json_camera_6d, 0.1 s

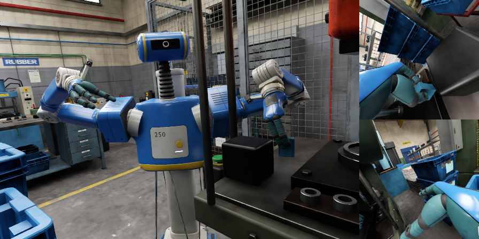R -226 -57 651, 90 43 -9, -18 16 -97, 96, tips 15 -12 123, 21 106 124, 4 106 125. L 291 63 612, 39 92 1, 47 -21 86, 16, tips 15 -31 124, 19 -62 125, 4 -61 125. Base. Camera 309, -9 -98 -17
{"right": {"position": [-0.226, -0.057, 0.651], "rotation": [0.403, -0.889, -0.218, -0.175, 0.159, -0.972], "gripper": 0.096, "thumb": [0.015, -0.012, 0.123], "index": [0.021, 0.106, 0.124], "middle": [0.004, 0.106, 0.125]}, "left": {"position": [0.291, 0.063, 0.612], "rotation": [-0.790, 0.329, 0.517, 0.473, -0.209, 0.856], "gripper": 0.016, "thumb": [0.015, -0.031, 0.124], "index": [0.019, -0.062, 0.125], "middle": [0.004, -0.061, 0.125]}, "base": [0.000, 0.000, 0.000]}

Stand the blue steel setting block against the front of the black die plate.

{"right": {"position": [-0.227, -0.057, 0.652], "rotation": [0.403, -0.889, -0.218, -0.176, 0.158, -0.972], "gripper": 0.096, "thumb": [0.015, -0.012, 0.123], "index": [0.021, 0.106, 0.124], "middle": [0.004, 0.106, 0.125]}, "left": {"position": [0.321, 0.062, 0.648], "rotation": [-0.722, 0.306, 0.621, 0.582, -0.216, 0.784], "gripper": 0.001, "thumb": [0.017, -0.061, 0.112], "index": [0.020, -0.041, 0.117], "middle": [0.005, -0.050, 0.121]}, "base": [0.000, 0.000, 0.000]}
